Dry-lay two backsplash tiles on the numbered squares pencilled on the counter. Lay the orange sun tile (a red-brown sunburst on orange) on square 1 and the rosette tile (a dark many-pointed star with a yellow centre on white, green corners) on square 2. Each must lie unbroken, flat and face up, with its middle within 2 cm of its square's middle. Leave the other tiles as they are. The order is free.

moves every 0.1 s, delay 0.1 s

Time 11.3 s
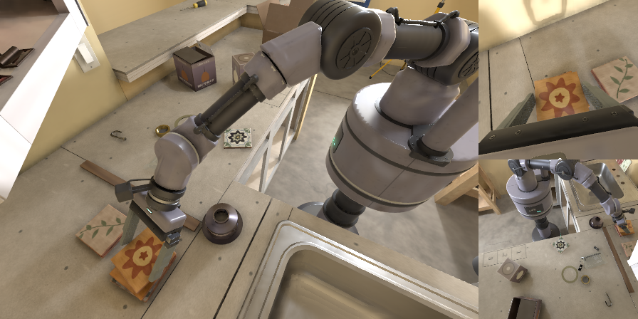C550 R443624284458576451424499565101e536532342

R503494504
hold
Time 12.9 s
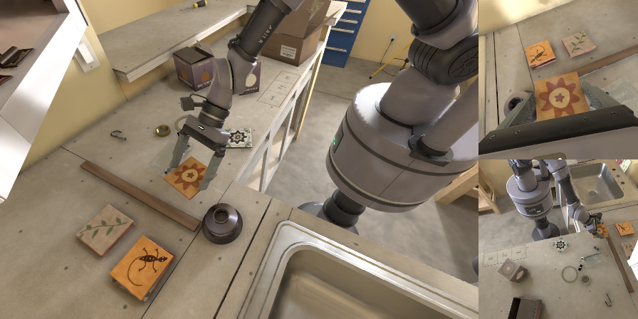C550 R465614334459576450422499563101e545501369

R529503546500497499500
R529504546500497499500
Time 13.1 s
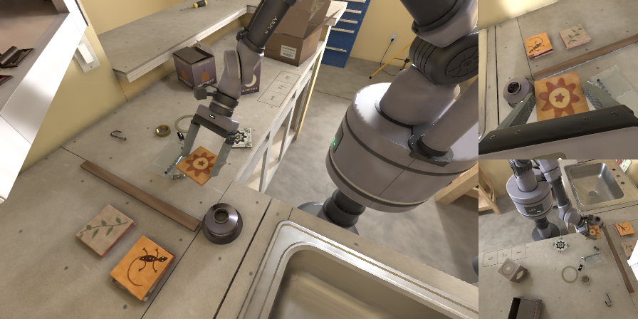C550 R473614347460576449421499561101e548498379

R529504546500497499500
R529504546500497499500
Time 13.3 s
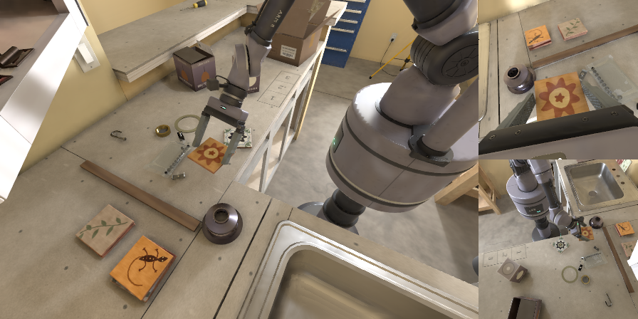C550 R478615354461576449420499560101e549497382

R529504546
R529504546500498499500
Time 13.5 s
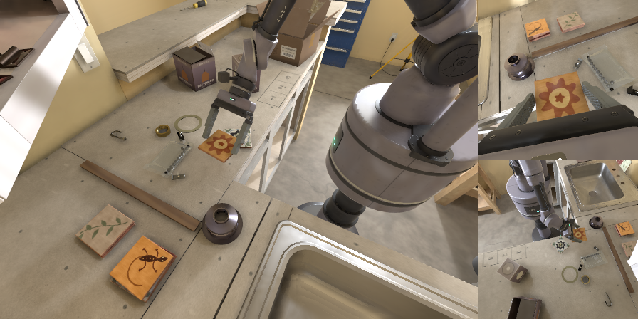C550 R484616365462576448419499558101e551496389

R529503546500497499500
R529504546500497499500
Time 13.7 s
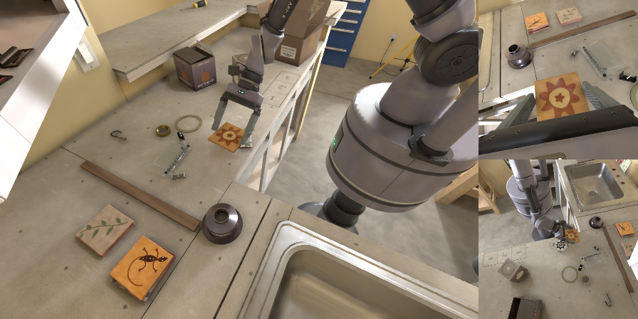C550 R492616377463576447418499557101e555496400

R529504546501497499500
R529504546501497499500
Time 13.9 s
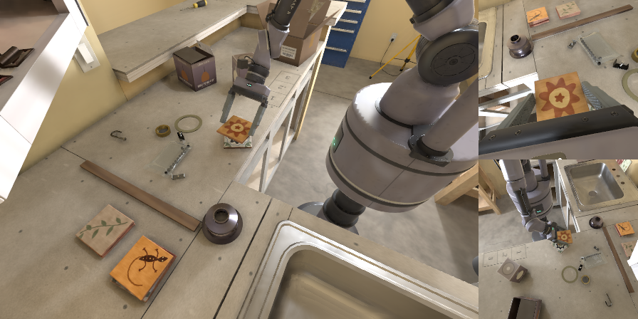C550 R497617385463576446417499555101e557496403

R529503546500497499500
R528503546500497499500
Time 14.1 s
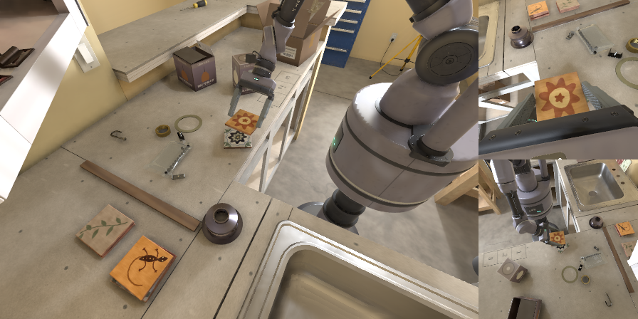C550 R505618398465576445415499553101e562497413

R528504547
R528504547501498499500
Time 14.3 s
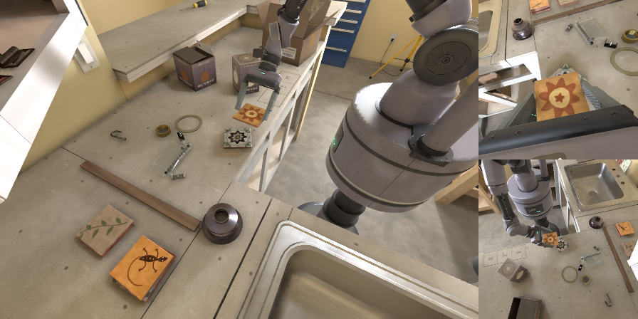C550 R512618408466576445414499552101e566499419

R528504547501497499500
R527504547500497499500
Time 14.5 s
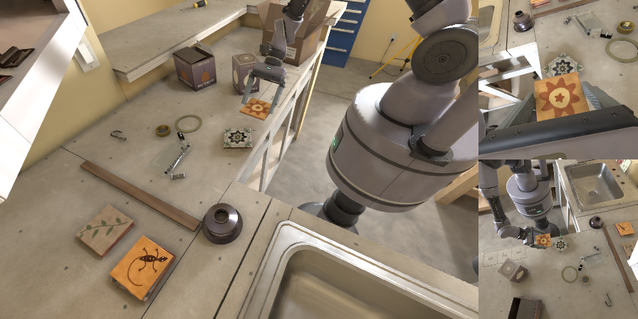C550 R516619416467576445414499551101e568500422

R526503548500498499500
R524503549
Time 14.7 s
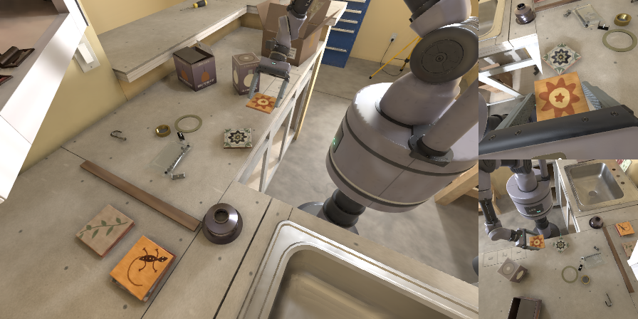C550 R522620426468576444413500549101e572502428

R523505550501499499500
R521508549
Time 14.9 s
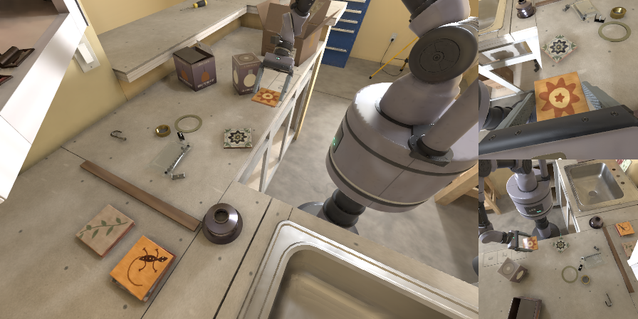C550 R529620439469576443412500548101e578508436

R519512546
R515521535
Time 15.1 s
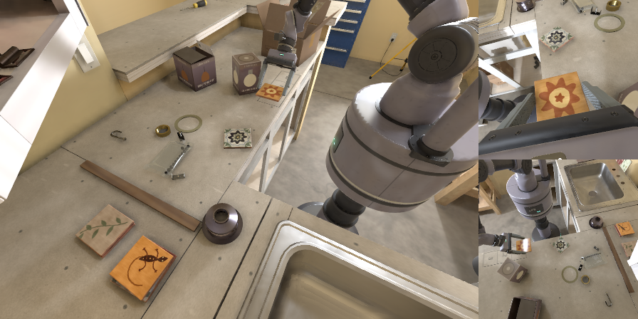C550 R533622447469576443412500547101e579511439

R510528523
R505527512
